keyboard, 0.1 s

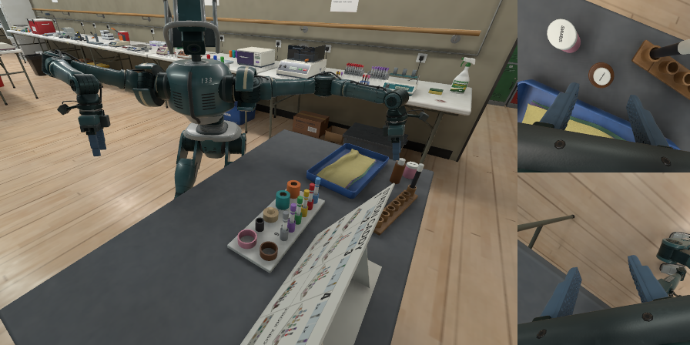R -535 420 779, -1 98 -18, -26 17 95, 60. L 535 471 868, 24 96 -14, -48 0 -88, 61. Base. Camera 1333, 1 55 84, 100 -1 0

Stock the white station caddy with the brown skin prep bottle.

L> d3 f2 w1
